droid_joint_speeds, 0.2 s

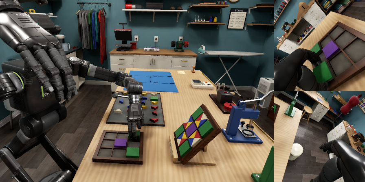R joints 126 45 -76 55 -99 97 -171, 556 -398 417, 0 0 -100, 100 0 0, 96, tips 15 -12 123, 21 106 124, 4 106 125, -13 107 122, -28 104 102. L joints 74 30 -69 89 79 -57 -20, 550 27 42, 16 -6 -99, -34 94 -11, 48, tips 15 -14 124, 24 -78 125, 6 -77 126, -10 -43 56, -22 -42 51. Torso joints 268. Camera 854 -631 540, -38 85 -36, 91 41 2

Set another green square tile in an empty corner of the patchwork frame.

[0.00, 0.00, 0.00, 0.00, 0.00, 0.00, 0.00, 0.00, 0.000, 0.000, 0.000, 0.000, 0.000, 0.000, 0.000, 0.000, 0.000, 0.000, 0.000, 0.000, 0.000, 0.000, 0.000, 0.14, -0.26, -0.03, -0.49, 0.31, -0.40, -0.11, 0.65, 0.000, 0.000, 0.000, 0.000, 0.000, 0.000, 0.000, 0.000, 0.000, 0.000, 0.000, 0.000, 0.000, 0.000, 0.000, 0.000]
